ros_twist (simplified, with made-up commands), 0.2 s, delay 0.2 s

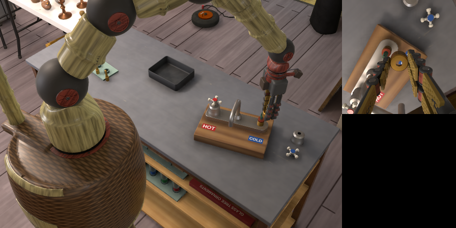R 593 -375 169, 1 0 -100, -69 -72 -1, 34. Base. Camera -399 -637 1178, 57 40 -72, 54 -84 -4

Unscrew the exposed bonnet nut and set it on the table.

twist: {linear: {x: -0.105, y: -0.133, z: -0.202}, angular: {x: -0.01, y: -0.01, z: -0.48}}
gripper: {position: 0.028}
cmd_vel: {linear: {x: 0.000, y: 0.000}, angular: {z: 0.00}}
